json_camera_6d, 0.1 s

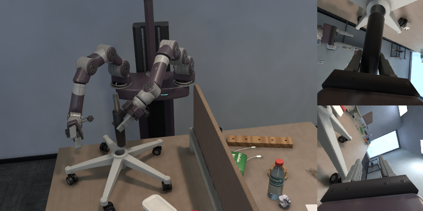R -383 168 1674, 23 47 -85, -25 -82 -52, 50. L -184 90 1616, -69 72 -9, 51 40 -76, 49. Base. Camera 1146, -5 -87 -49
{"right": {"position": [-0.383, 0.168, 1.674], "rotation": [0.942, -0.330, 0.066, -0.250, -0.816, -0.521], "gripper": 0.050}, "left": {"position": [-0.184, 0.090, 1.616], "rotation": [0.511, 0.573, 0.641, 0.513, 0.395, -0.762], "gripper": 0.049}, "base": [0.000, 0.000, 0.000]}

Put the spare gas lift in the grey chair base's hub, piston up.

{"right": {"position": [-0.383, 0.167, 1.674], "rotation": [0.942, -0.330, 0.067, -0.249, -0.817, -0.520], "gripper": 0.050}, "left": {"position": [-0.190, 0.100, 1.616], "rotation": [0.511, 0.577, 0.638, 0.508, 0.395, -0.765], "gripper": 0.039}, "base": [0.000, 0.000, 0.000]}
